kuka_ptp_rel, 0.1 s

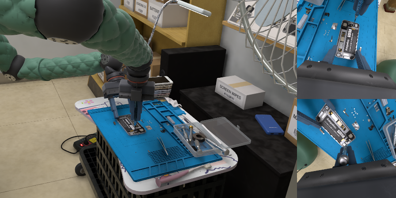R joints 93 23 -117 96 89 -64 -8, 757 -4 72, 0 0 -100, 99 -16 0, 10. L joints 20 29 -28 106 61 -74 144, 729 104 24, 22 -64 -74, -94 -33 0, 57. Torso joints 438. Base. Camera 645 -1005 618, 14 89 -43, 99 -12 6

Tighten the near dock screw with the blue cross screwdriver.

R: PTP_REL {A1 1.17, A2 0.12, A3 -0.65, A4 0.43, A5 1.27, A6 0.80, A7 -11.85}
R: GRIP(0.3)
L: PTP_REL {A1 0.35, A2 0.10, A3 0.13, A4 0.52, A5 0.15, A6 -0.55, A7 0.57}
L: GRIP(56.7)
SET_torso({t1 -8.0})
